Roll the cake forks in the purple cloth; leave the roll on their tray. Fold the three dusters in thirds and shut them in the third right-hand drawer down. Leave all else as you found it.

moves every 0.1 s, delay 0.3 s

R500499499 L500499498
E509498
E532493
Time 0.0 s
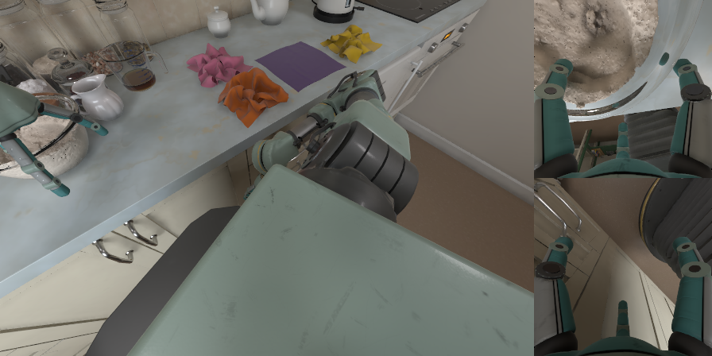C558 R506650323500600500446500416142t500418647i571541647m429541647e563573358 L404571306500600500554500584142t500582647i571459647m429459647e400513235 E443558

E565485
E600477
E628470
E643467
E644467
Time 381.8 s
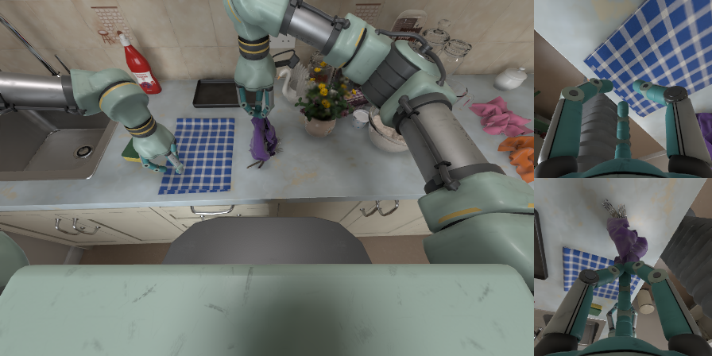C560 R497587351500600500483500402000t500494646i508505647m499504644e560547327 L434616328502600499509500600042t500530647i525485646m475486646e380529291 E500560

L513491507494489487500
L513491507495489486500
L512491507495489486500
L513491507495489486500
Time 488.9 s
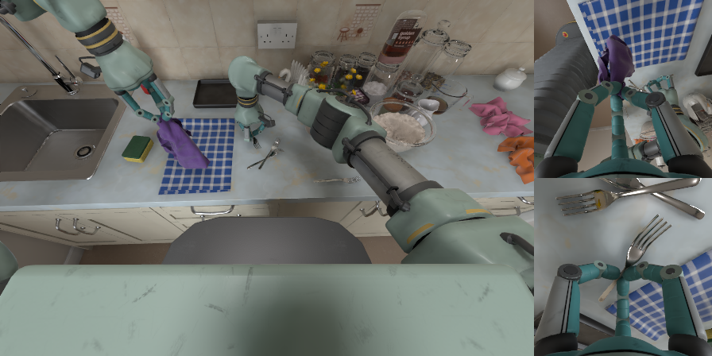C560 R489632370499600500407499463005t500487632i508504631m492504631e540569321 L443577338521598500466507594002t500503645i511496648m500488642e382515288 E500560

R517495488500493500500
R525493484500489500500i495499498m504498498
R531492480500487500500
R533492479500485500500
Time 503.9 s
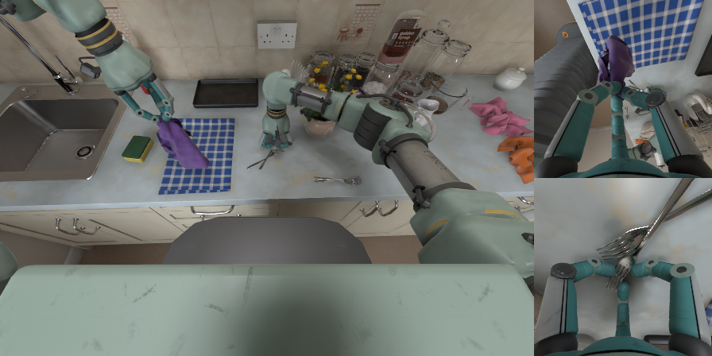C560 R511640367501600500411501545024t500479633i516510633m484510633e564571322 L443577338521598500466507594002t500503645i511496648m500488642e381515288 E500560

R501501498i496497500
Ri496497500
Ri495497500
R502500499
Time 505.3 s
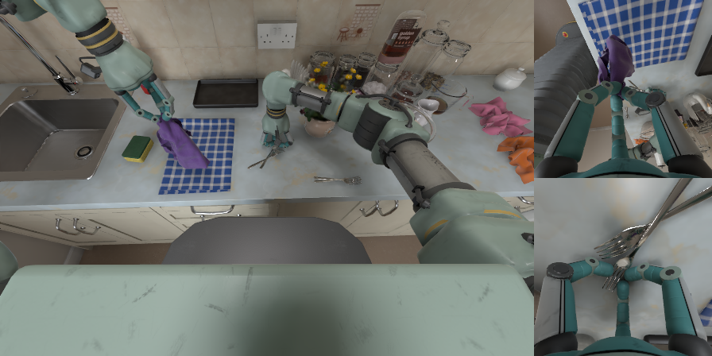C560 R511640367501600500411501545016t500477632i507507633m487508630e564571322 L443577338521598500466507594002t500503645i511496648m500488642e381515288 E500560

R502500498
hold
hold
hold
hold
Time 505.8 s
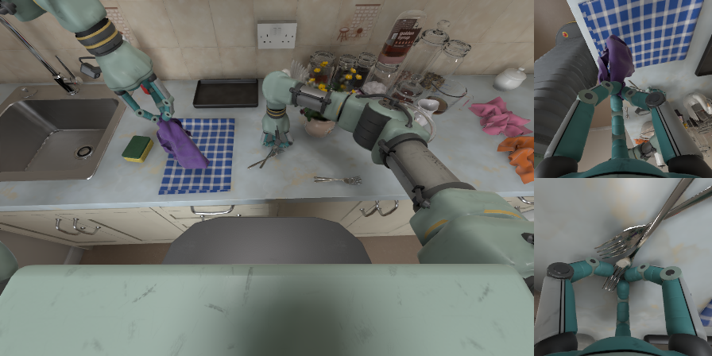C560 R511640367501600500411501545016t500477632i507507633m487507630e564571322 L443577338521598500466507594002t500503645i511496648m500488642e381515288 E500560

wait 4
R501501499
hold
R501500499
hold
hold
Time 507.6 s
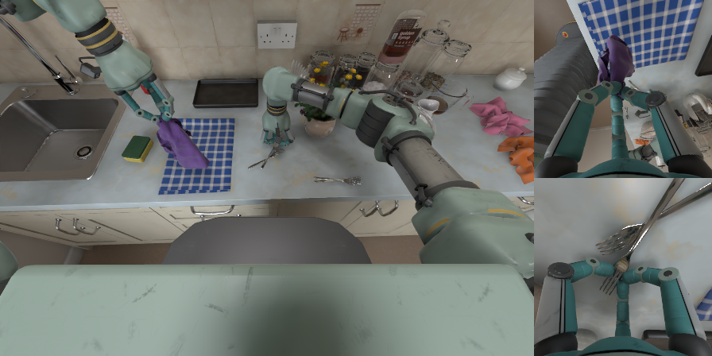C560 R511636367501600500411501545012t500477633i503506631m489506629e565569323 L443577338521598500466507594002t500503645i511496648m500488642e381515288 E500560

hold
R504495494
R508492490500501500500
R514491484500506500500
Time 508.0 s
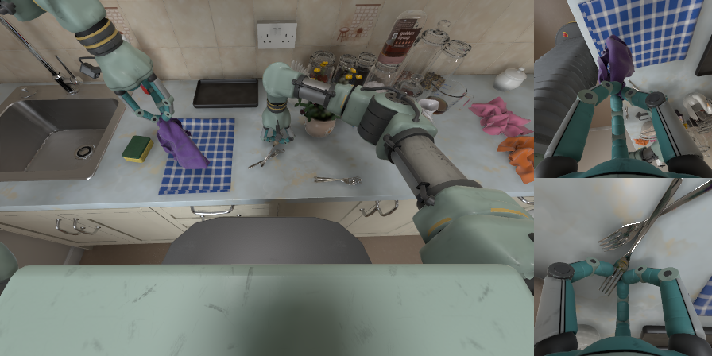C560 R511634367501600500411501545012t500477633i503506631m489506629e566568323 L443577338521598500466507594002t500503645i511496648m500488642e381515288 E500560

R518493480500511501500
R521496478500516501500
R522497478500518501500
R522498479500519500500
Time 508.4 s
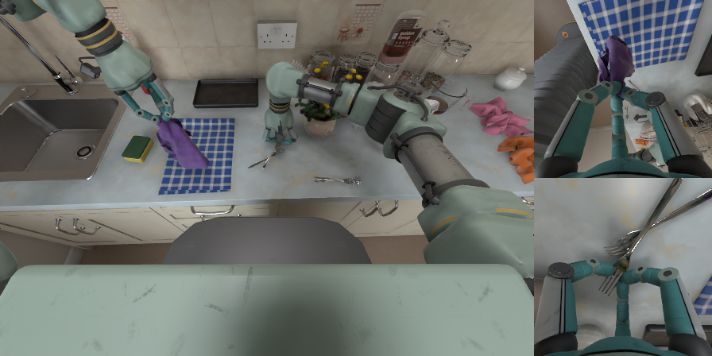C560 R515632362501600500415500552012t500477633i503506631m489506629e572567323 L443577338521598500466507594002t500503645i511496648m500488642e381515288 E500560

R523498479500519500500
R525499481500519500500
R529500482500518500500
R532500484500518500500
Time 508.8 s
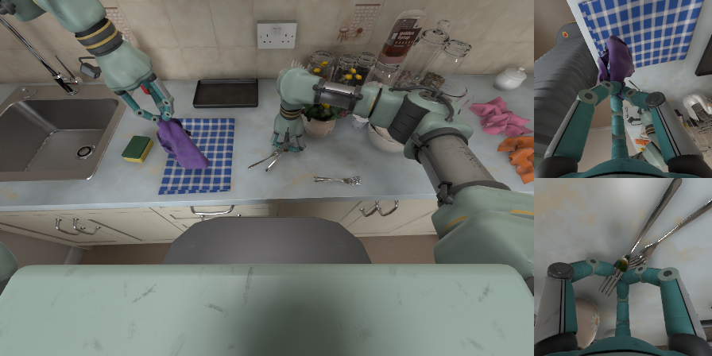C560 R522631356500600500427500568012t500477633i503506631m489506629e582565321 L443577338521598500466507594002t500503645i511496648m500488642e381515288 E500560

R535500486500518501500
R536500487500519501500
R537501487499518500500
R536501486499518500500
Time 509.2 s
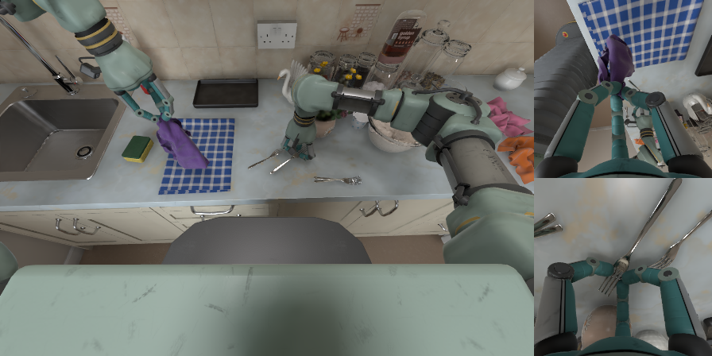C560 R533632350500600501446499584012t500477633i503506631m489506629e594564317 L443577338521598500466507594002t500503645i511496648m500488642e381515288 E500560

R536500487499518500500
R536500487500519500500
R536501487500518500500
R537502489500516500500
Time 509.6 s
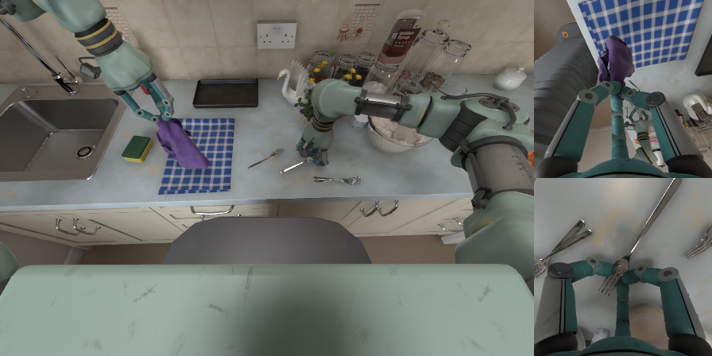C560 R544632346500600500463500593012t500477633i503506631m489506629e605563311 L443577338521598500466507594002t500503645i511496648m500488642e381515288 E500560

R537502491500514500500
R537503493500512500500
R537504494500510500500
R537504495500509499500
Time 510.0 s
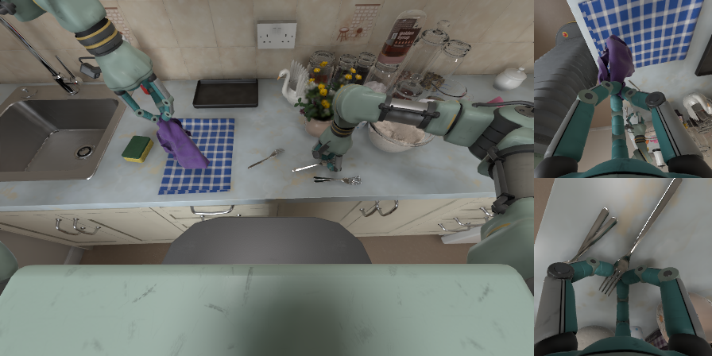C560 R558633343500600500485500599012t500477633i503506631m489506629e615561305 L443577338521598500466507594002t500503645i511496648m500488642e381515288 E500560

R535505496500508499500
R525508497
R514512498500503500500
R505510498
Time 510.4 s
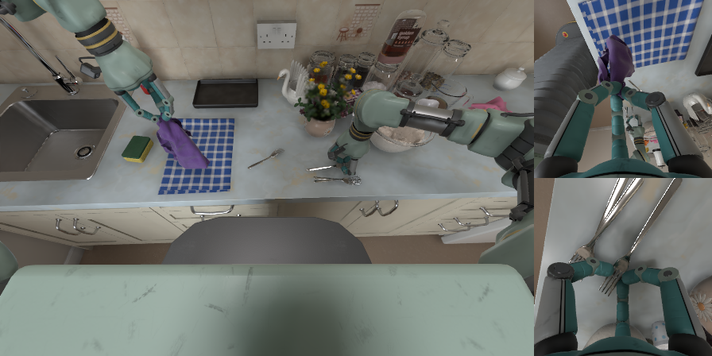C560 R569635342500600500494500600012t500477633i503506631m489506629e623561297 L443577338521598500466507594002t500503645i511496648m500488642e381515288 E500560

R501505499t500509496i496493497m504498499
hold
hold
hold
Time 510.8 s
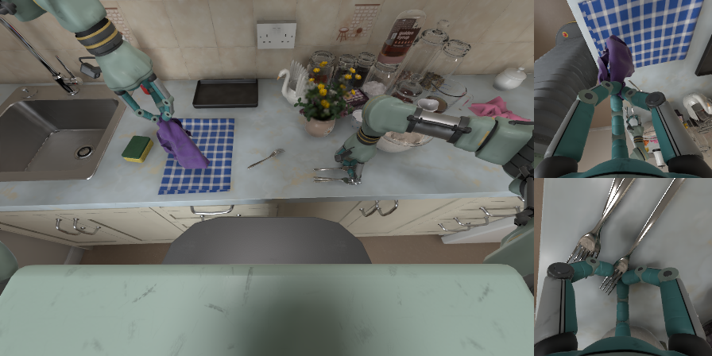C560 R573639341500600500497500600012t500477633i503506631m489506630e624563295 L443577338521598500466507594002t500503645i511496648m500488642e381515288 E500560

Rt500507496i498495497m501500499
hold
hold
R499499499
hold
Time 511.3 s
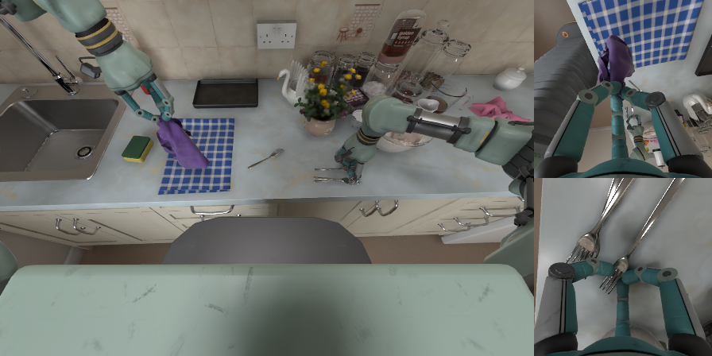C560 R573639341500600500497500600011t500478634i503506631m489506630e624563295 L443577338521598500466507594002t500503645i511496648m500488642e381515288 E500560

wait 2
Ri498495498
Rt500504497i503498499m498501500
Rt500499498i512504501m492504501
Rt500496499i519508501m489506502
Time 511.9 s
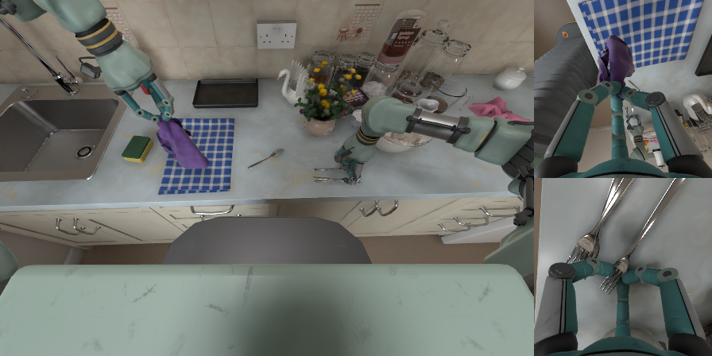C560 R573639341500600500497500600012t500478634i503506631m489506630e624563295 L443577338521598500466507594002t500503645i511496648m500488642e381515288 E500560

R500499499i517508502m490506502
hold
Rt500498500
hold
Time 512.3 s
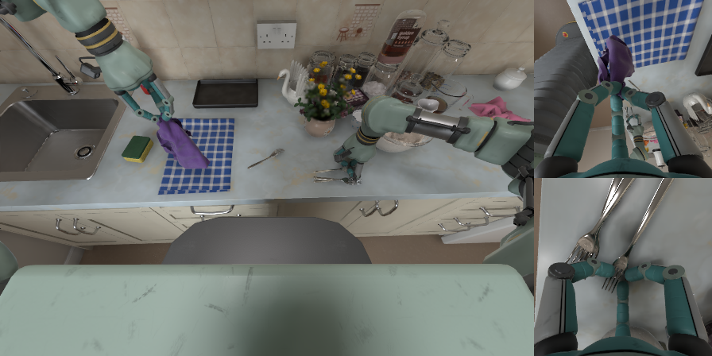C560 R573639341500600500497500600027t500476632i515511632m481511632e624563295 L443577338521598500466507594002t500503645i511496648m500488642e381515288 E500560

hold
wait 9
R500492499t500503500i499499500m501499500
R499485499t500505499i496497498m504498498
R493479500500498500500t500502500i499499500m501500500
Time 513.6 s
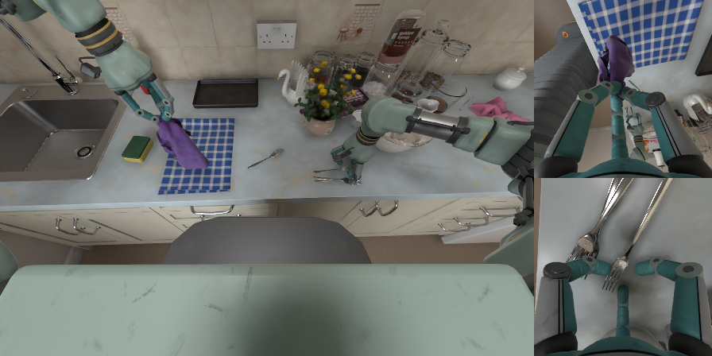C560 R573639341500600500497500600037t500473633i523514633m477513633e624563296 L443577338521598500466507594002t500503645i511496648m500488642e381515288 E500560

R486478500500497500500t500502499i497498498m503498498
R475483501500495500500t500500501i499500501m501499501
R467489502500493500500t500500499i498499500m501499500e481501519
R461494502500492500500t500502499i496497499m504498499e476504522
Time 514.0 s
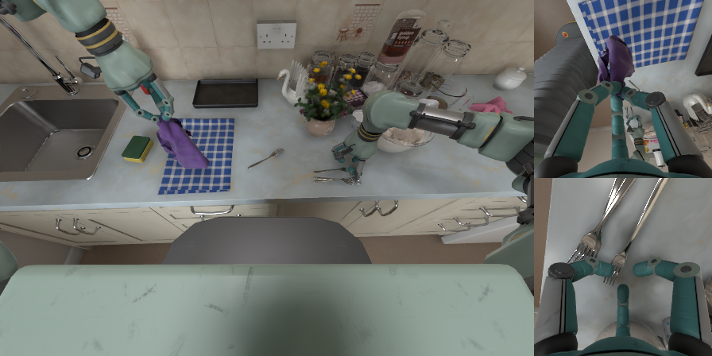C560 R571633342500600500495500600031t500477632i520512632m479512632e623560297 L443577338520598500466507594002t500503645i511496648m500488642e381515288 E500560

R460495502500492500500t500500501i500500501m500500501e473505523
R460495502500492500500t500500501i501501501
R460495502500492500500t500499501
R461495502500492500500
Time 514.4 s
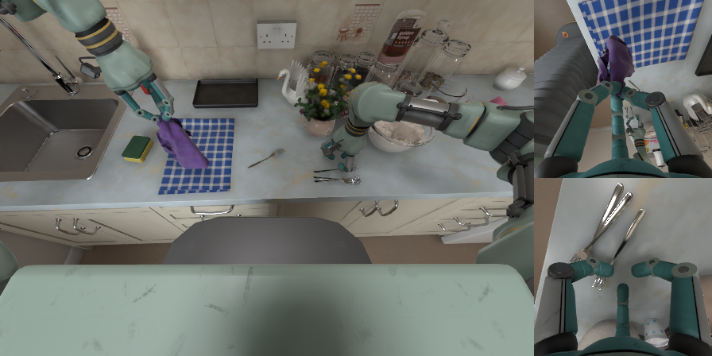C560 R559631343500600500487500599026t500478632i518510632m482511631e617560303 L443577338521598500466507594002t500503645i511496648m500488642e381515288 E500560

R461495502500492500500
R461496502500492501500
R461496503500492501500
R461497503501491501500
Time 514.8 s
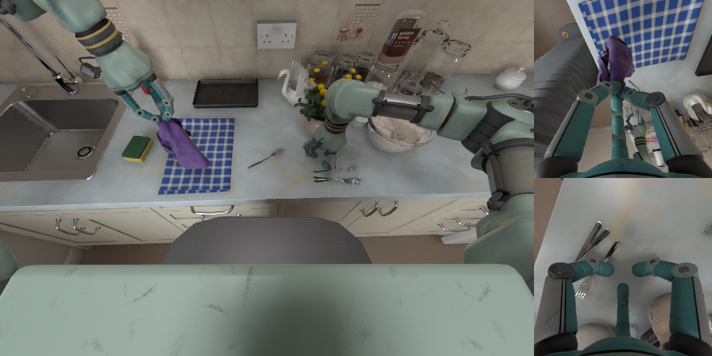C560 R543629344501600500476500597029t500477633i519512633m480511633e607560311 L443577338521598500466507594002t500503645i511496648m500488642e381515288 E500560

R461498505501491500500
R461500505500491500500
R462501507500491500500
R462501507500491500500
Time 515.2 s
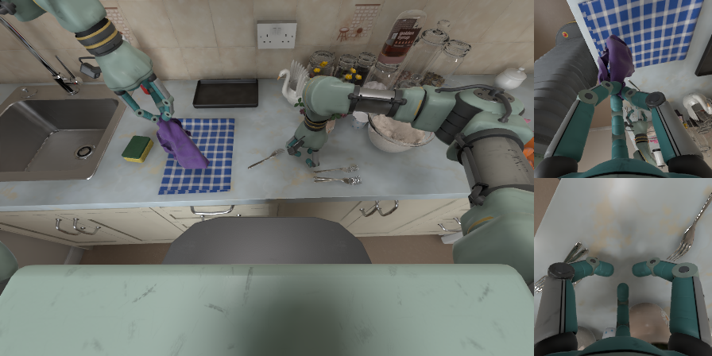C560 R531629345500600500467500594029t500477633i519512633m480511633e596560317 L443577338521598500466507594002t500503645i511496648m500488642e381515288 E500560

R462502507501491500500
R462502506500491500500
R463502506500491501500e461511507
R465504506500491501500
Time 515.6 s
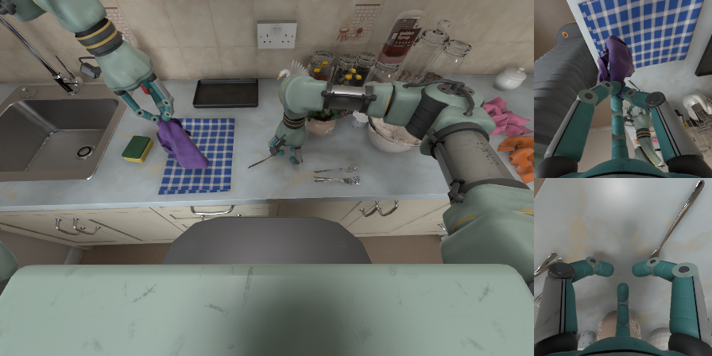C560 R518629348500600500457500590029t500477633i519512633m480511633e583561322 L443577338521598500466507594002t500503645i511496648m500488642e381515288 E500560

R470507505501492501500
R480512503
R491515501
R499511500
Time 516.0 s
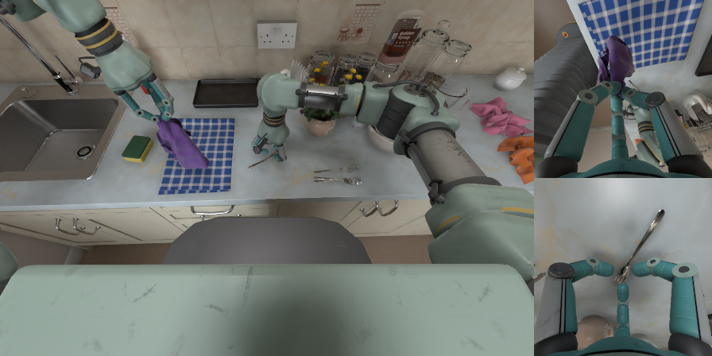C560 R504632350500600500447500585029t500477633i519512633m480511633e570564323 L443577338521598500466507594002t500503645i511496648m500488642e381515288 E500560

R502506499500500500500
hold
hold
hold
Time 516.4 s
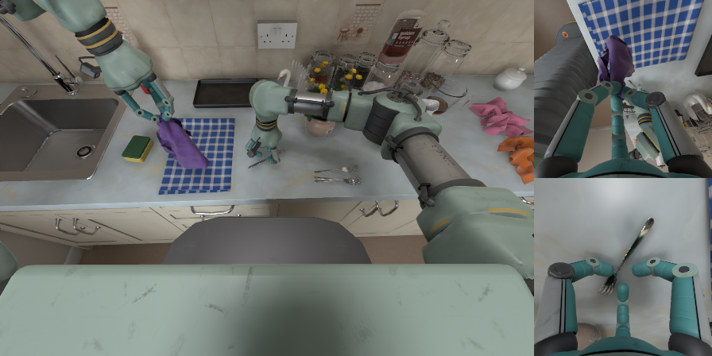C560 R503636351500600500446500584029t500477633i519512633m480511633e567568323 L443577338521598500466507594002t500503645i511496648m500488642e381515288 E500560

hold
hold
hold
R502498498
hold
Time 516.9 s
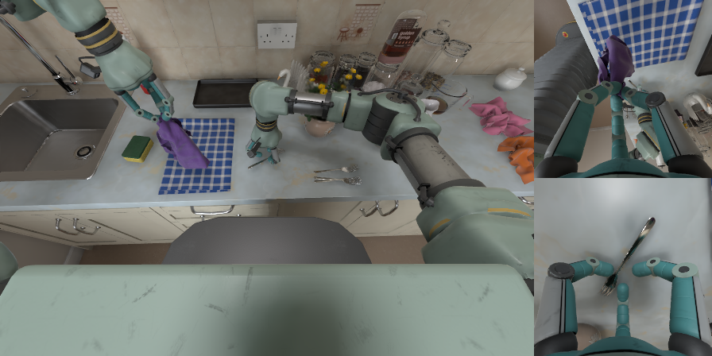C560 R503636351500600500446500584029t500477633i519512633m480511633e567568323 L443577338521598500466507594002t500503645i511496648m500488642e381515288 E500560

hold
R501498499
hold
hold
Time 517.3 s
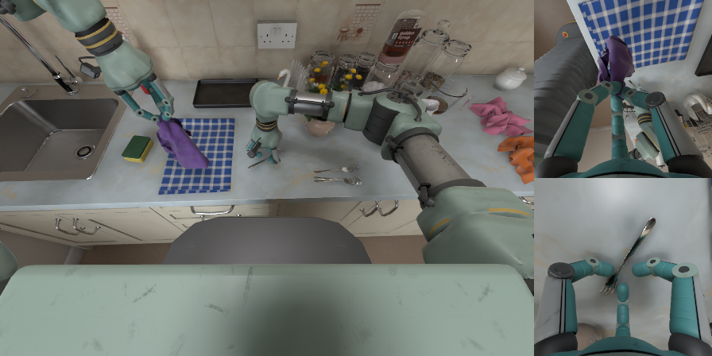C560 R503636351500600500446500584029t500477633i519512633m480511633e568568323 L443577338521598500466507594002t500503645i511496648m500488642e381515288 E500560

hold
R501501499
R501503499
R501505499
R501505499
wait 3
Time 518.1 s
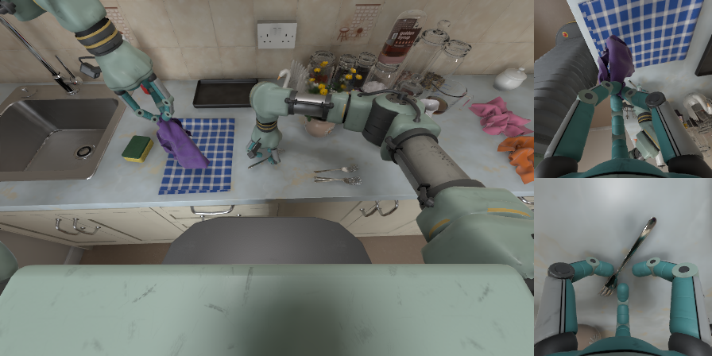C560 R503637351500600500446500584029t500477633i519512633m480511633e567569323 L443577338521598500466507594002t500503645i511496648m500488642e381515288 E500560

hold
R501500498
R501502498
R501504498
R501505499
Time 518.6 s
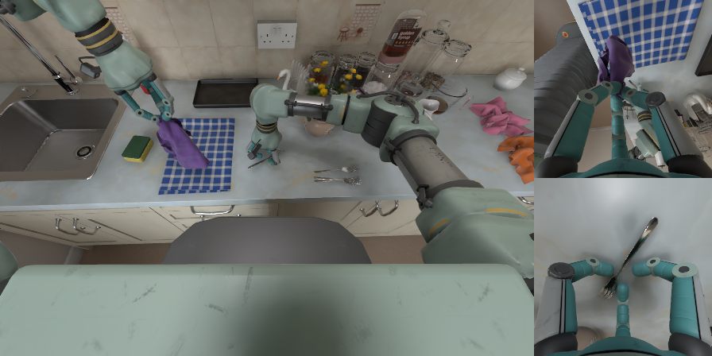C560 R503638351500600500446500584029t500477633i519512633m480511633e567569323 L443577338521598500466507594002t500503645i511496648m500488642e381515288 E500560

R501505499
R501505499
R501498499
hold
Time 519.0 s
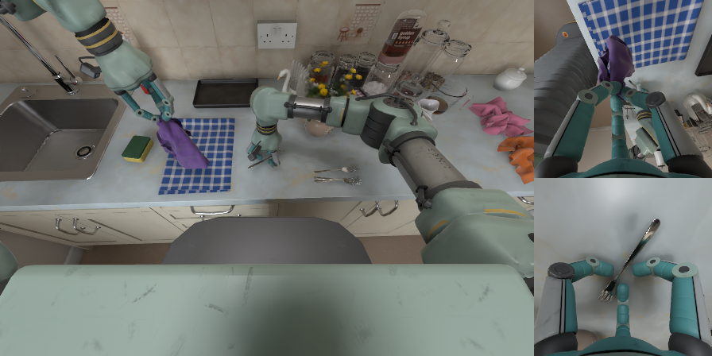C560 R503640351500600500446500584029t500477633i519511633m480511632e567570322 L443577338521598500466507594002t500503645i511496648m500488642e381515288 E500560

R501498499
hold
hold
hold
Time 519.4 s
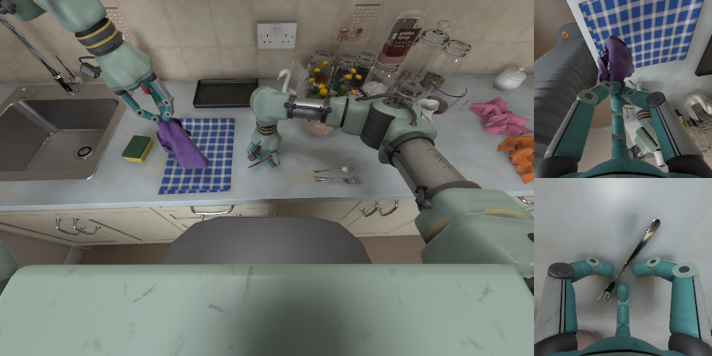C560 R503640351500600500446500584029t500477633i519512633m480511633e567570322 L443577338521598500466507594002t500503645i511496648m500488642e381515288 E500560

hold
Rt500506500i496497500m505498500
hold
Ri496497500m505497500
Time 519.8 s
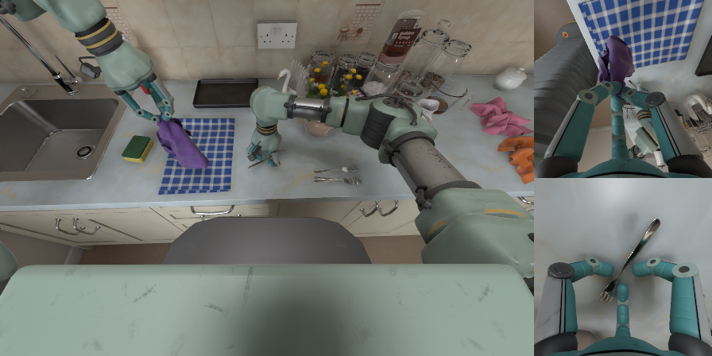C560 R503639351500600500446500584030t500477633i519512633m480511633e567570322 L443577338521598500466507594002t500503645i511496648m500488642e381515288 E500560

Rt500504500i495497500m504497500
Rt500503500m504497500
Rt500504500i495497500m504497500
Rt500504500i495497500m505497500
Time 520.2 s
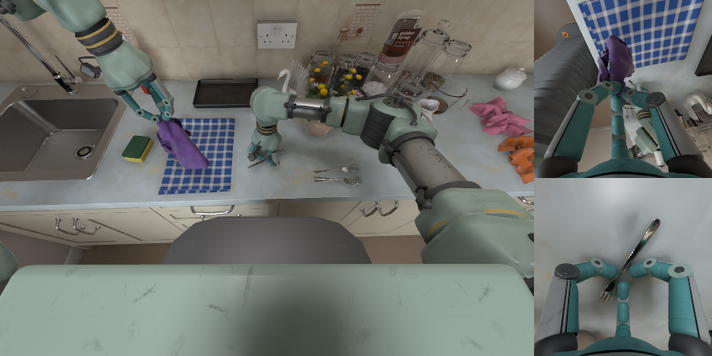C560 R503640351500600500446500584018t500484633i515508633m485509633e567570322 L443577338521598500466507594002t500503645i511496648m500488642e381515288 E500560

Rt500504500i495497500m505498500
Rt500505500i495497500m505498500
R502500499t500499500i495497500m505497500
Rt500501499i497498499m503498499
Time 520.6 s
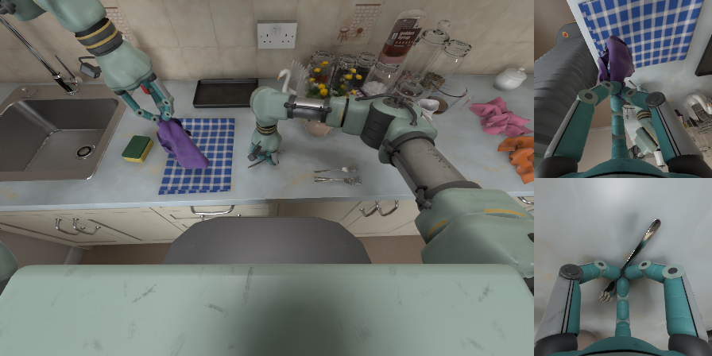C560 R503639351500600500446500584006t500488633i509505633m491505633e567570322 L443577338521598500466507594002t500503645i511496648m500488642e381515288 E500560

Rt500503498i497497497m502498497
R501500499t500505497i496497495m504498496
Ri496497496
hold
hold
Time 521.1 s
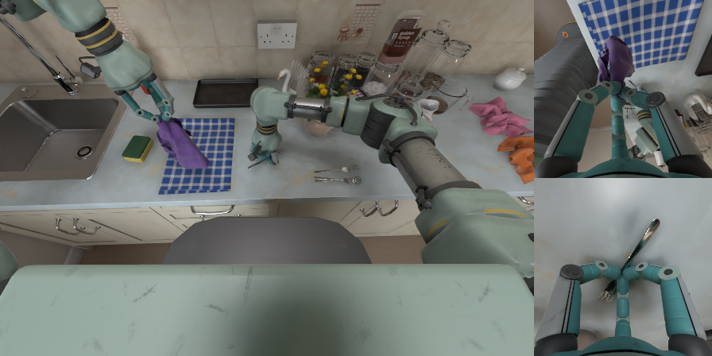C560 R503639351500600500446500584002t500489632i507505633m493504632e567570322 L443577338521598500466507594002t500503645i511496648m500488642e381515288 E500560

R501500499
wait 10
R501499498
hold
hold
hold
R501495499
R501491499
R501488499
R501487499
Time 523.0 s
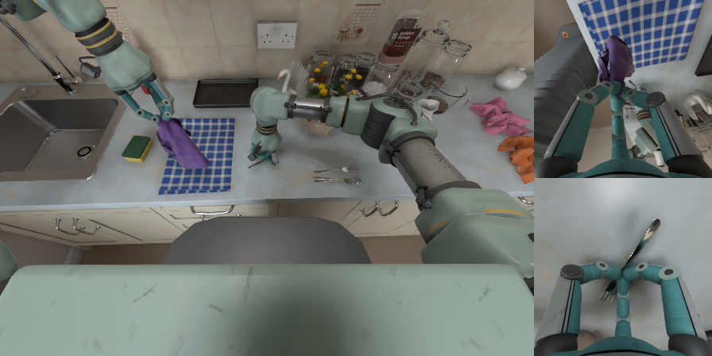C560 R503639351500600500446500584002t500489632i507505633m493504632e567570322 L443577338521598500466507594002t500503645i511496648m500488642e381515288 E500560

R501487498
R501487499
hold
R501495499
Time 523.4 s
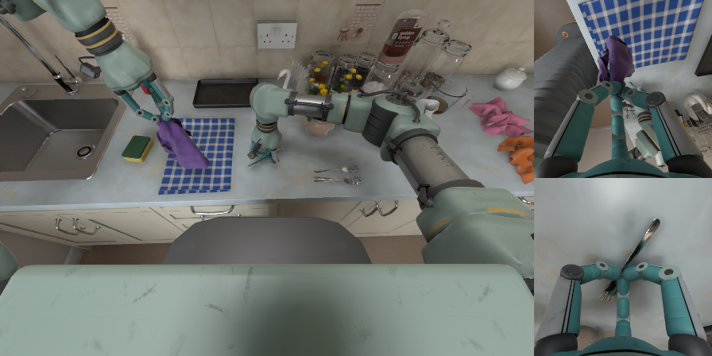C560 R503636351500600500446500584002t500489632i507505633m493504632e568567323 L443577338521598500466507594002t500503645i511496648m500488642e381515288 E500560

hold
hold
R508498498500502500500
R515498497500504500500
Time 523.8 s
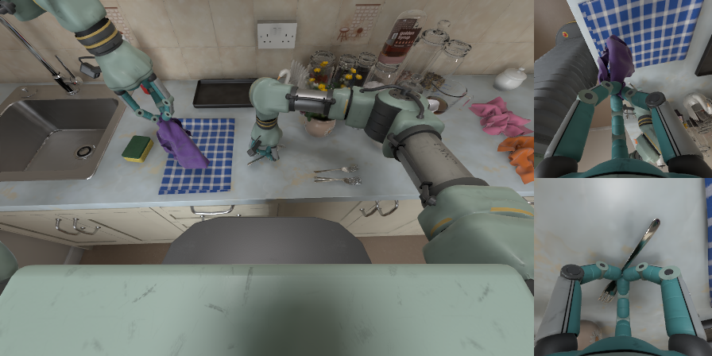C560 R503634351500600500446500584002t500489632i507505633m493504632e568566323 L443577338521598500466507594002t500503645i511496648m500488642e381515288 E500560

R527497496500507500500
R534497495500509500500
R539497495500511500500
R540497495500511500500
R540497495500511500500
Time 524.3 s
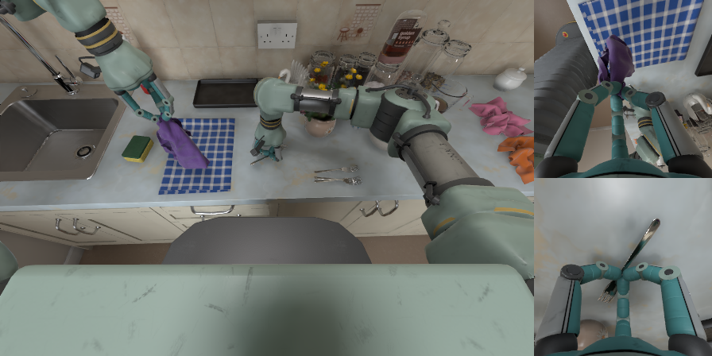C560 R509633350500600500451500587002t500489632i507505633m493504632e575565323 L443577338521598500466507594002t500503645i511496648m500488642e382515288 E500560

R540496495500511500500
R540498496500511500500
R540499498500510500500
R540501499500509500500
